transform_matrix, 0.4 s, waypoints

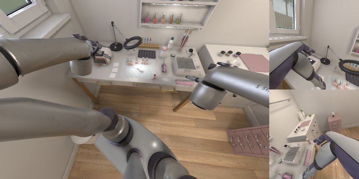R 471 -57 290, 66 46 -60, 47 -87 -16, 106, tips 16 -12 136, 28 115 137, 6 116 138, -18 116 134. L 293 501 327, 74 12 -66, -11 -95 -29, 106, tips 17 12 136, 28 -115 137, 6 -116 138, -18 -116 134. Camera 24 41 678, 41 31 -86, 61 -79 0
right matrix: 0.593 0.467 0.657 0.471 0.171 -0.869 0.464 -0.057 0.787 -0.162 -0.595 0.290; gripper: 0.106; thumb: 0.016 -0.012 0.136; index: 0.028 0.115 0.137; middle: 0.006 0.116 0.138; ring: -0.018 0.116 0.134
left matrix: 0.664 -0.113 0.739 0.293 -0.289 -0.950 0.115 0.501 0.689 -0.290 -0.664 0.327; gripper: 0.106; thumb: 0.017 0.012 0.136; index: 0.028 -0.115 0.137; middle: 0.006 -0.116 0.138; ring: -0.018 -0.116 0.134

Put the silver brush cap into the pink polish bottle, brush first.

left gripper: 0.095; middle: 0.005 -0.073 0.133; ring: -0.014 -0.075 0.133
